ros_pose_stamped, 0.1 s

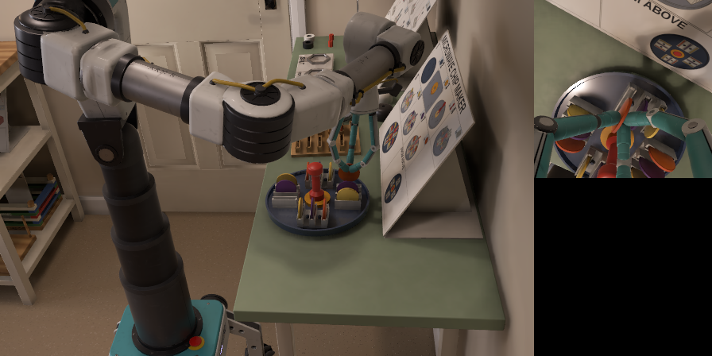R 510 -35 948, -14 1 -99, -7 -100 0, 2, tips 0 -9 200, 5 4 199, -5 4 200. Base. Camera 498 -1119 1680, -12 81 -57, 99 9 -9
pose: {position: {x: 0.5102, y: -0.0346, z: 0.9481}, orientation: {x: -0.997, y: 0.037, z: 0.069, w: 0.004}}
gripper: {position: 0.0015}
thumb: {thumb_x: 0.0000, thumb_y: -0.0092, thumb_z: 0.1997}
index: {index_x: 0.0052, index_y: 0.0037, index_z: 0.1993}
middle: {middle_x: -0.0046, middle_y: 0.0037, middle_z: 0.1999}
base: {forward: 0.0000, left: 0.0000, turn_left: 0.000}

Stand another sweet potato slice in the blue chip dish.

pose: {position: {x: 0.5099, y: -0.0347, z: 0.9481}, orientation: {x: -0.997, y: 0.037, z: 0.068, w: 0.004}}
gripper: {position: 0.0000}
thumb: {thumb_x: 0.0000, thumb_y: -0.0029, thumb_z: 0.1979}
index: {index_x: 0.0002, index_y: -0.0003, index_z: 0.1973}
middle: {middle_x: 0.0034, middle_y: -0.0013, middle_z: 0.1959}
